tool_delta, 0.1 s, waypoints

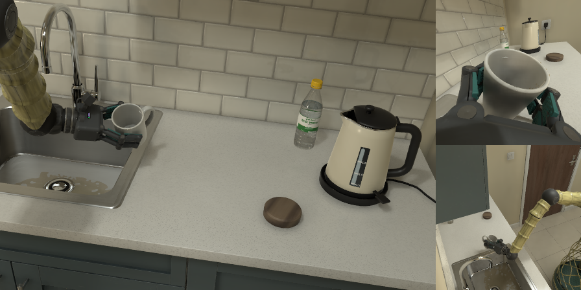R -165 612 1025, 94 20 29, 18 43 -89, 76. Camera 736, 4 53 84, 100 -8 0

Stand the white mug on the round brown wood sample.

R527534549492493476490
